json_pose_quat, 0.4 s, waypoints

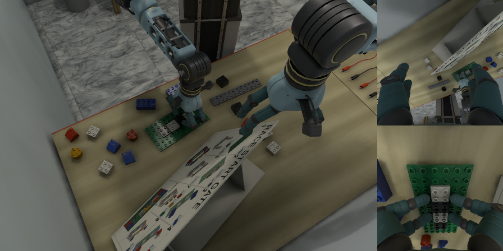R 264 -109 12, 11 -13 -99, 83 56 1, 30, tips 19 -23 109, 19 23 109, -19 22 109, -19 -22 109. L 462 61 331, 0 0 -100, -2 -100 0, 112, tips 19 66 131, 19 -66 131, -19 -66 131, -19 66 131. Base. Camera 715 -125 792, -48 3 -88, 6 100 0
{"right": {"position": [0.264, -0.109, 0.012], "rotation": [0.079, 0.469, 0.879, -0.034], "gripper": 0.030, "thumb": [0.019, -0.023, 0.109], "index": [0.019, 0.023, 0.109], "middle": [-0.019, 0.022, 0.109], "ring": [-0.019, -0.022, 0.109]}, "left": {"position": [0.462, 0.061, 0.331], "rotation": [0.001, -1.000, 0.008, 0.002], "gripper": 0.112, "thumb": [0.019, 0.066, 0.131], "index": [0.019, -0.066, 0.131], "middle": [-0.019, -0.066, 0.131], "ring": [-0.019, 0.066, 0.131]}, "base": [0.000, 0.000, 0.000]}

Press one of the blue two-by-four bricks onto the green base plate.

{"right": {"position": [0.264, -0.109, 0.064], "ring": [-0.019, -0.023, 0.109]}, "left": {"rotation": [0.001, -1.000, 0.008, 0.001]}}
